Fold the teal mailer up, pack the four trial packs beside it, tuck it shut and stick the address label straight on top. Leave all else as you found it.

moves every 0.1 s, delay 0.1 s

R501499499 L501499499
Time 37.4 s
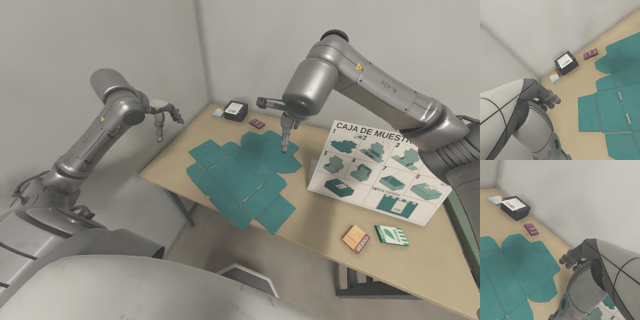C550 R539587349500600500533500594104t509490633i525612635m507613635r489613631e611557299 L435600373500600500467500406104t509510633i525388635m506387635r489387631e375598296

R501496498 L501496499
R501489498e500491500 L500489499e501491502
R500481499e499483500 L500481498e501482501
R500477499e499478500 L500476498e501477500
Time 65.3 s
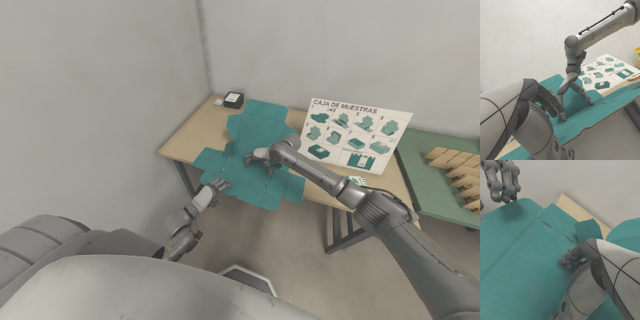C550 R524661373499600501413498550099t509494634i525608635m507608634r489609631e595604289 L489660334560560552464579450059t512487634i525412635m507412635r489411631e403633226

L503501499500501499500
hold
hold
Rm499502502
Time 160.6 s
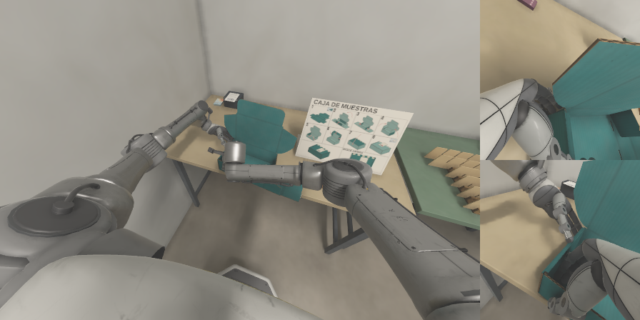C550 R483655373467595499523509597031t515526634i523572635m506574635r489570631e570588304 L490649403559541431454446429082t510500633i525401635m507402635r489401631e424596337

Rm500500501 Lt501491501m499501500
Lt501490501
R501499499504501504500 L501502497500500501500
R502500499507503508500 L501500497499501501500t502489501
R503500499508504510500 L502498498498501502500
R503501499508504510500 L502497498497500502500t502490501m500502501
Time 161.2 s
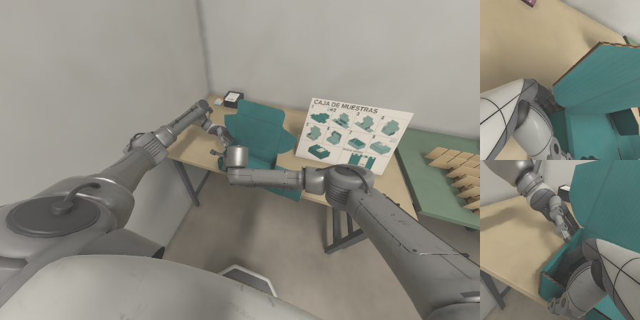C550 R484655373459591507526504597032t514525634i524573635m506574636r489570631e575594301 L490648403557540428454444431080t511497634i525401635m506400635r489401631e427595338

R503501499506503507500 L502497498498499503500
R501500498 L502498497499497504500
L502499496501495503500t501496500m499505500
R500499499 L502499496502495502500t500498500
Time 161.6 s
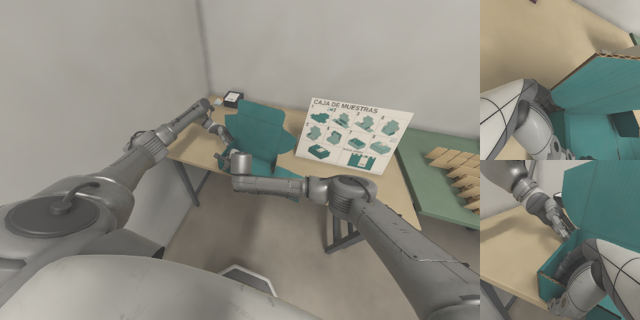C550 R484655373454588512528501596033t514525634i524573635m506574636r489570631e576598298 L491648403558541430459440431076t511493634i525401635m507399636r489400631e424595337

L502501495504497501500
R501499500499499500500 L502503495504498499500t500499500m500506500
L501504495505499498500t500499500
L500506494506500497500
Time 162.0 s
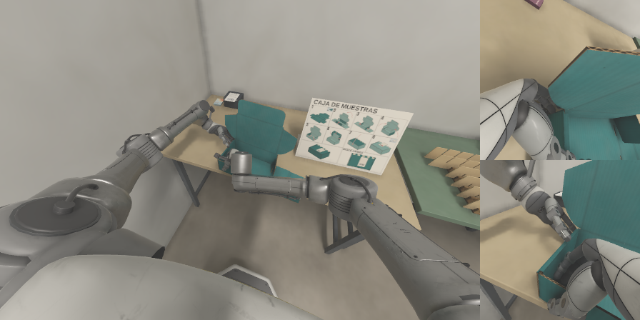C550 R484655373454588511527502596033t514524634i524573635m506574636r489570631e577598299 L491648403560544433461444427077t511495634i525401635m506402636r489400631e421596335

R500499500500499500500 L500508493506500497500
R500500500499499500500 L499509493505500498500t500498501
R500500501 L499509494505500498500m500502499
hold
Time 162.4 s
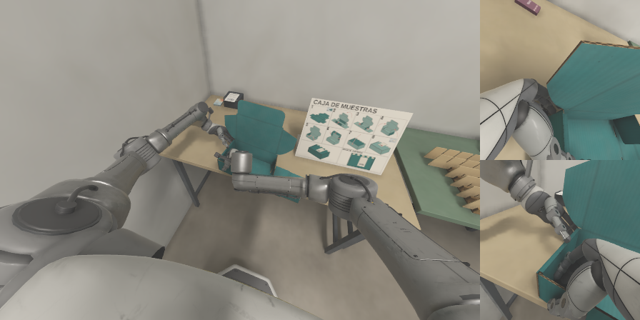C550 R484655374454588510527503596034t514524634i524572634m506574636r489570631e576597299 L491648403561545435459448425079t511498634i525401635m506404635r489400631e419598334

L499510494
Lm501500500
Lm500499500
hold
Lt501495500m500498500
L500511494
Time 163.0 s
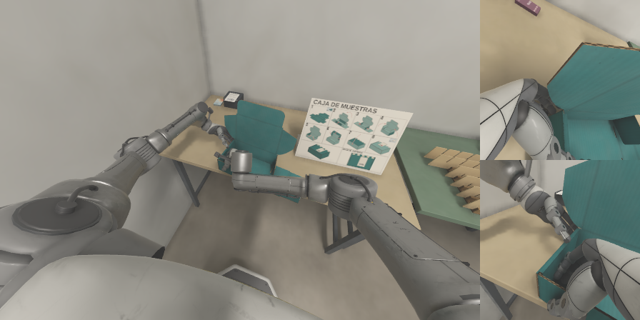C550 R484655374454588510527503596034t514523634i524572634m506574636r489570631e576597299 L491648403561545435459448425079t511497634i525401635m507403635r489400631e419598334

L501512493
L501513493
R500499500 L501513493t501494501
R501499497501506500500e497501500
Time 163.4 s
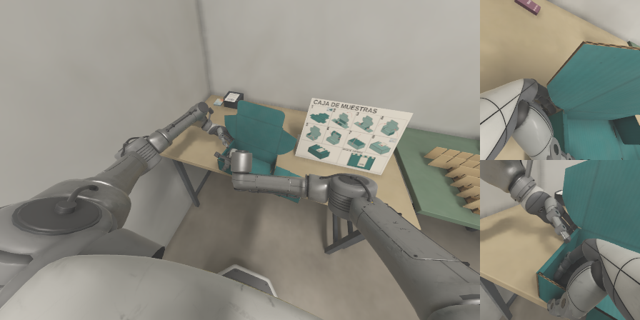C550 R484655374454588510528503596034t514524634i524572635m506574636r489570631e576597299 L491648403561545435459447426081t511499633i525401635m507402635r489400631e420598335

R503498495501512499500 Lt501493501
R504498493501515498500
R504498493501514498500t500500501i500502500m500502499r500508500 L500511493t501491501
R503499495501509499500t500499500 L500506495504499499500
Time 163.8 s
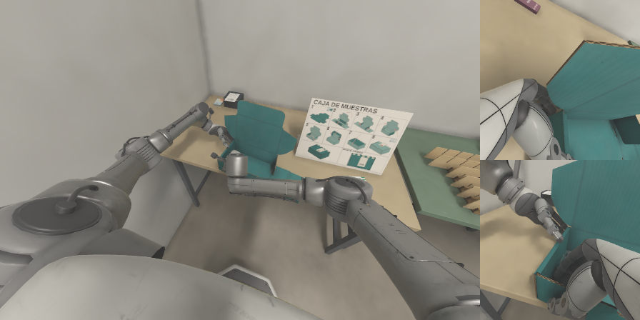C550 R485654372458589520545501590033t514526634i524575635m506575635r489571631e573600298 L492649403561545435459447426082t510500633i525401635m507402635r489400631e420598334

R501500498500504499500t500499500m500502500r500506500 L499500498t502490501
L500495500t502490501
L500492501t501490501
L500493500
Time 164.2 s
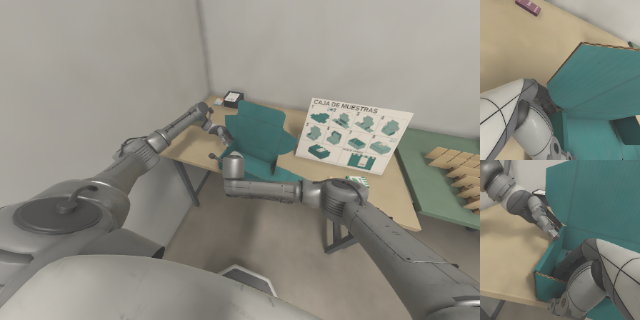C550 R486655371460589521548501588036t514525634i524576635m506577635r489577631e572601297 L492647403561546436459449424075t512492634i525401635m507401635r489400631e418598333

Lt500497501
Lt499504500
Lt499507499
L501498499
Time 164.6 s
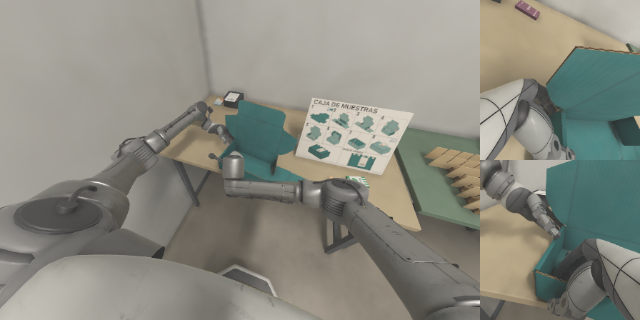C550 R486654371460589521548501588036t514525634i524576635m506577635r489577631e572601297 L491646403562546437459450424075t511493635i525401635m507401635r489400631e417598333

hold
R500500498 Lt500502500
L501498498
R500500499
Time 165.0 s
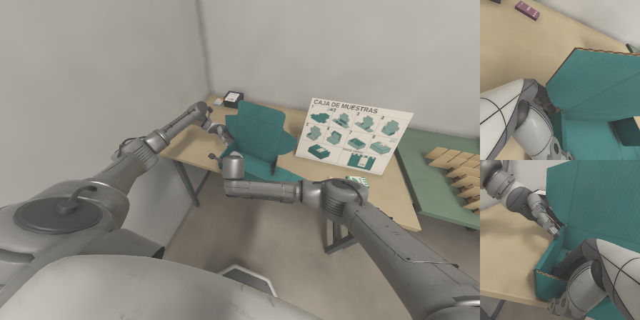C550 R485655371460589521548501588036t514525634i524576635m506577635r489577631e572601297 L492646403562546437459450424079t511497634i525401635m507401635r489400631e417598333

hold
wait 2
R504489497 L486492505505500501500
R507479495 L472487511510501503500
R508474494e512489505 L470488509514500504500e479490496
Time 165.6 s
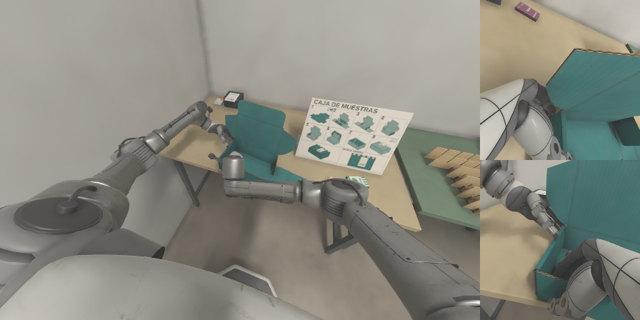C550 R486652370460589521548501588036t514525634i524576635m506577635r489577631e574600297 L487644405561550439460453421079t511497634i525401635m507401635r489400631e414596332

R508476494t500498500i500502500m500502500r500502500e512488505 L478493501516500504500
R509477493t499495500i500506500m500505500r500505500e512489504 L482496497518501505500
R510477492t499492500i500509500m500509500r500509500e512491503 L485497496518501505500
R510478490t498490500i500511500m500510500r500510500e513492501 L486497495518502504500
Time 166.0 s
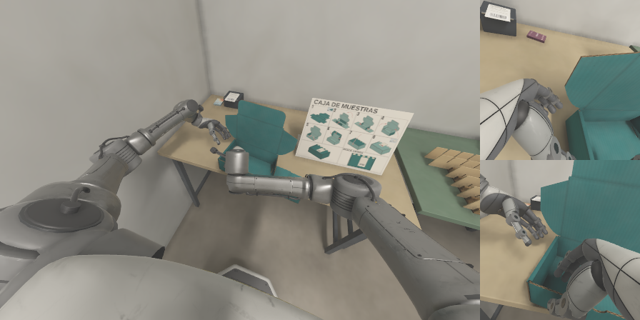C550 R490642368460589521548501588042t514522634i524580635m506580635r489580631e580595299 L478642407556568453461471413079t511497634i525401635m507401635r489401631e402595326

R512481488500500499500t498489500i500511501m500511500r500511500e513493500 L486496494517504504500
R513487484501500498500t499491500i500509501m500509500r500509500e514496498 L488495494516507504500
R514493480501500498500i500505500m500505500e515500496 L490494493515509504500
R514498479501500498500m500502500r500502500e514503494 L492494493514511504500
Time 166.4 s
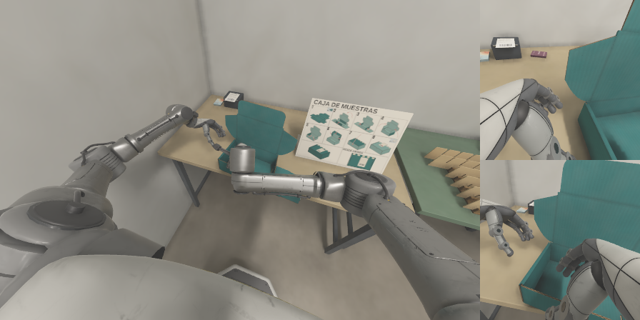C550 R495635363461589522548499588067t512510634i524593636m506593635r489593631e587594298 L472642406549581467456491411079t511497634i525401635m507401635r489401631e394595321

R515500479501501498500e513504493 L494493493513513503500
R515501478502501497500e513504493 L495493492512515503500
R515501478502500497500e513503493 L495492492511515503500
R515501478501500497500e512503493 L496492492510515504500
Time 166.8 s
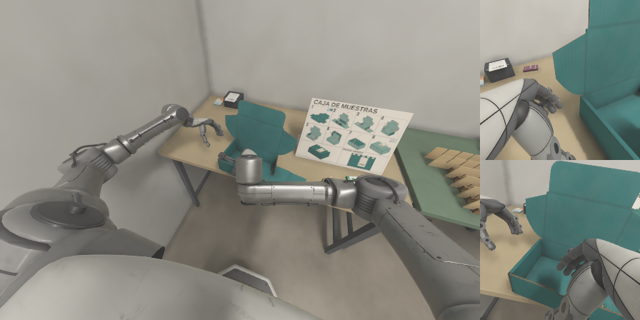C550 R501635354465590525548495587069t512508634i524594635m506593635r489594631e593596295 L468639403538589475439504421079t511497634i525401635m507401635r489401631e391593319

R515502478501501497500e512504493 L496492492510516504500
R514502478501501497500e511504493 L497492492510516504500
R514501478501500497500e511503493 L498492492509516504500
R514501478501500497500e512503492 L501492491509516504500
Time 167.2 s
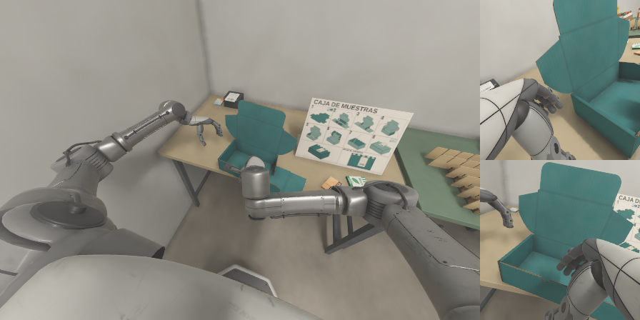C550 R507636345468591527549491587069t512508634i524594635m506593635r489594631e598597292 L466637401528594481422511438079t511497634i525401635m507401635r489401631e389591319

R515501478502501498500e512503492 L504493490509516504500
R515501478502501498500 L510494488508516504500
R515502479501500497500 L517496486507517504500
R515504480500500497500 L526497484506517504500
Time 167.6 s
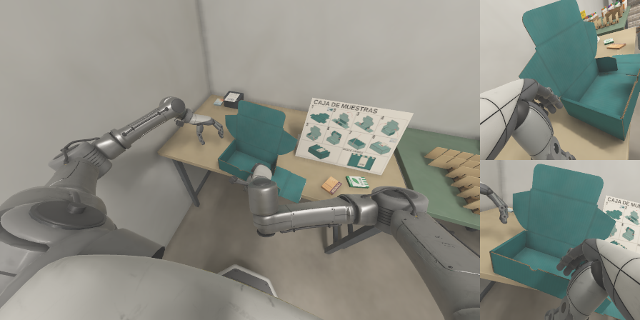C550 R515637336472591530549487586069t512508634i524594635m506593635r489594631e603599288 L470635396518598489408512463079t511497634i525401635m507401635r489401631e390589321

R516506481500501498500 L532497482505517505500
R517508482e514502489 L535497481505518505500
R518509483 L536497482505518505500
R518510484499501499500 L535498482505517504500
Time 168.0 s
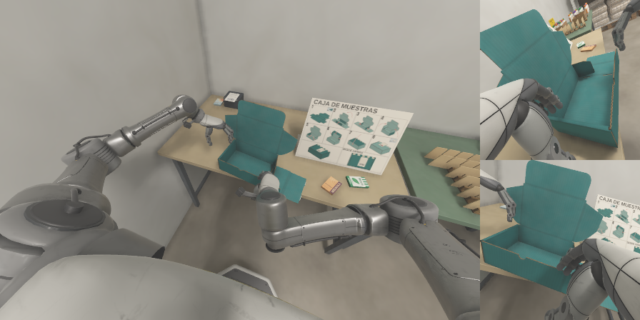C550 R521640329474592530550486586069t512508634i524594635m506593635r489594631e609601283 L481634390509599493401508486079t511497634i525401635m507401635r489401631e397590327

R518510484 L535498481505517505500
R517510484e515501487 L535502481504518505500
R517510484499501499500e515500487 L533509482504516504500
R517510484e515501486 L525526486503510502500
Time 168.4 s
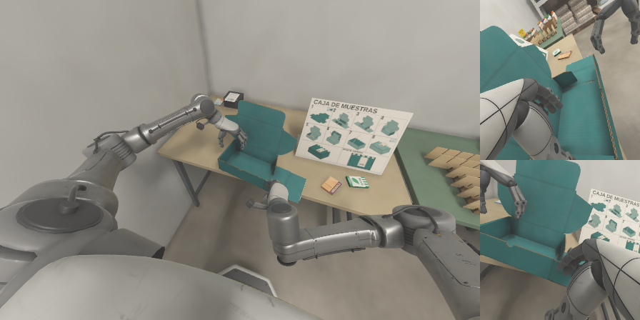C550 R528644323475592530550486585069t512508634i524594635m506593635r489594631e615602277 L496635383501600498401501512079t511497634i525401635m507401635r489401631e407591332

R517510484e515501484 L516542490501505501500
R517511485499501500500e516500484 L509548493
R515512488 L506544496501500500500
R508514497 L503536497
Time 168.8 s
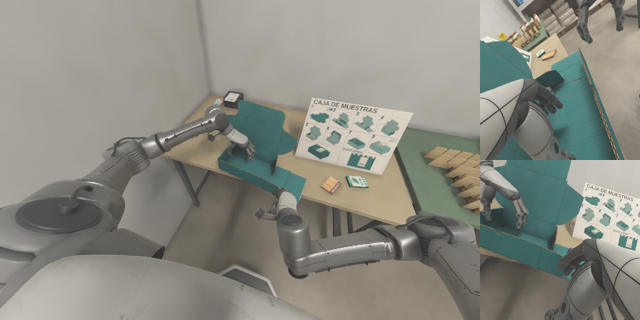C550 R535649317476593529552487585069t512508634i524594635m506593635r489594631e621603270 L502652380499600499402499519079t511497634i525401635m507401635r489401631e413600330

R501514507500500499500 L501527498
R498508508 L500515498
L498507499
Lm499499501
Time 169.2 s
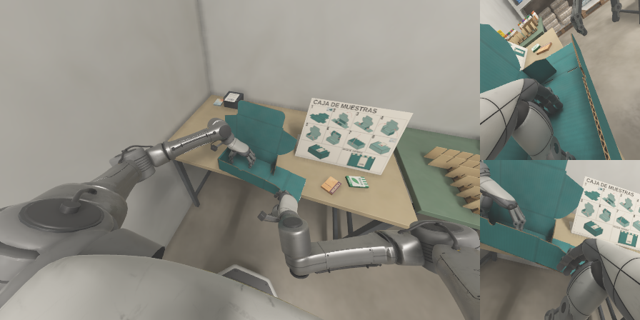C550 R536654319477593529551486585069t512508634i524594635m506593635r489594631e620604270 L503661380500600500402500519079t511497634i525401635m507402634r489401631e415603329

hold
Lm499499502
hold
R500500501
Lm499498502
Lt500499500
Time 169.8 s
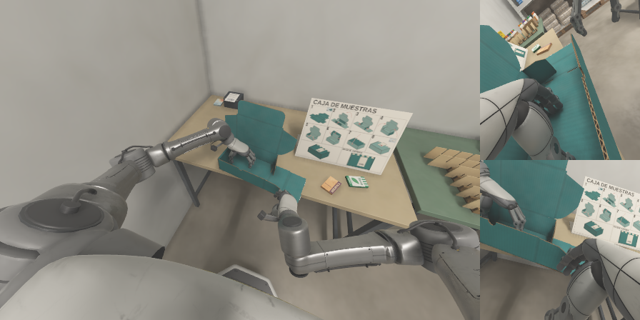C550 R536654319477593529551486585069t512508634i524594635m506593635r489594631e620604270 L503661380501600501402500519079t511497634i525402635m507402635r489401631e415603330

hold
Li500499500m499497502
hold
Re500507493
Re497523477
Re494536463
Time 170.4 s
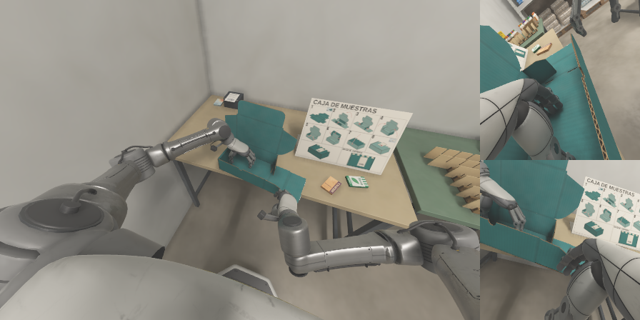C550 R536654319477593529551487585069t512508634i524594635m506593635r489594631e620608266 L503660380501600501402501519079t511497634i525401635m507402635r489401631e415603329

Re489540458 Lm499496502
R500500500e484540457 Lt500499500
Re479538457
Re475536457
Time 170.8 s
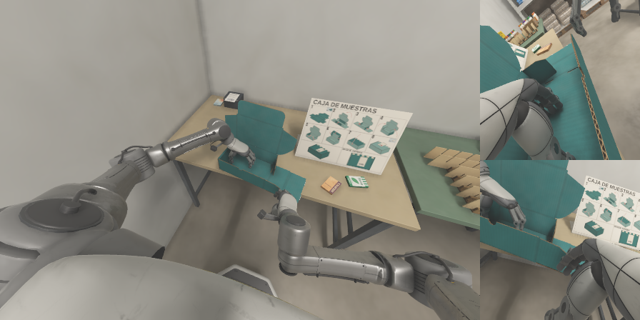C550 R536654320477593528551487585069t512508634i524594635m506593635r489594631e614624249 L503660380501600501402501519079t511497634i525401635m507402635r489401631e414603330

Re470534458 Lt500499500m499496502
Re465532458
Re461530459
Re457526461 Lm499495502
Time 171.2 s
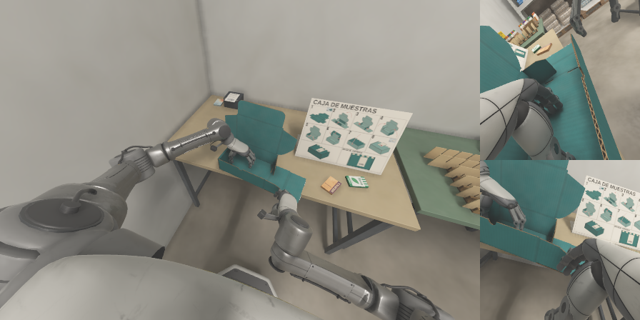C550 R536654320477593528551487585069t512508634i524594635m506593635r489594631e600638232 L503661380501600501402501519079t511497634i525401635m507402635r489401631e415603330

Re467517473
hold
hold
L500507499
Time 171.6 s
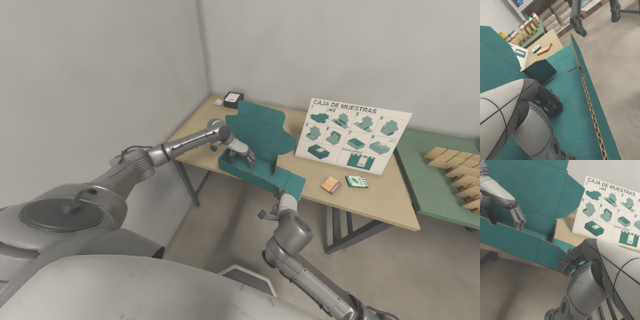C550 R536654320477593528551487585069t512508634i524594635m506593635r489594631e592642225 L503661380501600501402501519079t511496634i525401635m507401635r489401631e415603330

Lm498495502
R501499502
R504500513
R507500526
